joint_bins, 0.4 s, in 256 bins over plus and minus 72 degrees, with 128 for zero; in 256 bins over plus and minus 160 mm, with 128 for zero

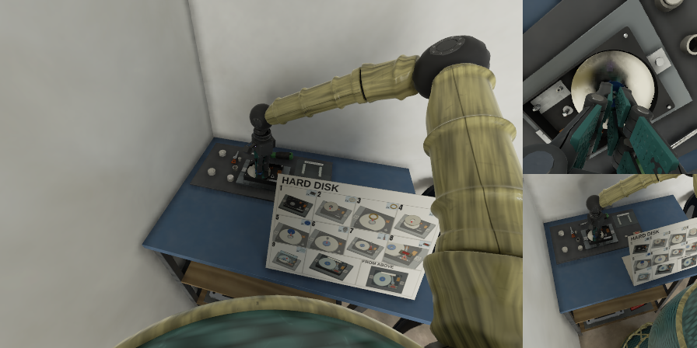R joints 108 27 50 94 107 59 -50, 792 -102 56, 0 1 -100, 96 28 0, 7. Torso joints 669. Base. Head -8 46. Camera 130 -11 699, 69 -9 -72, -13 -99 0

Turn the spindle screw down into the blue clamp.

133 125 121 130 134 122 204 0 128 128 128 128 128 128
